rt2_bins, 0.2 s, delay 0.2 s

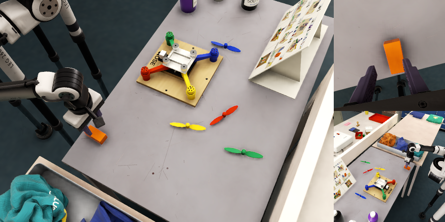R 513 -204 64, 0 1 -100, -7 -100 -1, 45. Base. Camera 965 -440 896, -29 40 -87, 87 48 -7

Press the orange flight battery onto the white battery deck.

0 128 128 128 128 128 128 151 128 128 128
